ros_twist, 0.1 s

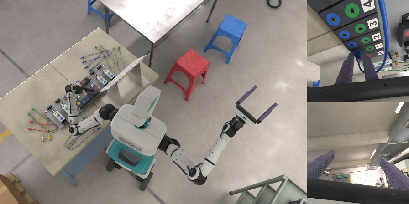R 382 -535 861, 74 -25 63, -13 -96 -23, 128. L 241 524 84, 54 -28 -80, 46 89 0, 22. Base. Camera -487 -209 1995, 43 12 -90, 47 -87 10

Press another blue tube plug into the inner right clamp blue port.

right_twist: {linear: {x: 0.000, y: 0.000, z: 0.000}, angular: {x: 0.00, y: 0.00, z: 0.00}}
right_gripper: {position: 0.128}
left_twist: {linear: {x: -0.060, y: 0.035, z: 0.144}, angular: {x: -0.08, y: -0.03, z: 0.09}}
left_gripper: {position: 0.022}
cmd_vel: {linear: {x: 0.000, y: 0.000}, angular: {z: 0.00}}
